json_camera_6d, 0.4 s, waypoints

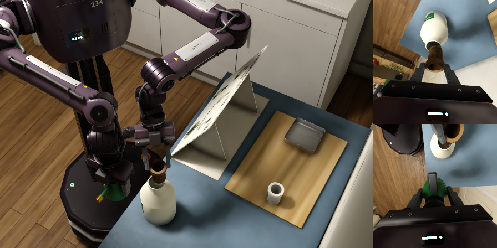R -191 166 1372, 1 62 79, 89 36 -30, 60. L -82 116 1466, 7 93 37, 99 -10 7, 50. Base. Camera 1487, -1 -62 -79
{"right": {"position": [-0.191, 0.166, 1.372], "rotation": [0.464, -0.700, 0.543, 0.886, 0.357, -0.297], "gripper": 0.060}, "left": {"position": [-0.082, 0.116, 1.466], "rotation": [-0.106, -0.363, 0.926, 0.992, -0.105, 0.072], "gripper": 0.050}, "base": [0.000, 0.000, 0.000]}

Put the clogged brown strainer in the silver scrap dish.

{"right": {"position": [-0.189, 0.165, 1.372], "rotation": [0.464, -0.700, 0.543, 0.886, 0.357, -0.296], "gripper": 0.051}, "left": {"position": [0.069, 0.077, 1.502], "rotation": [-0.149, -0.360, 0.921, 0.985, -0.141, 0.105], "gripper": 0.040}, "base": [0.000, 0.000, 0.000]}
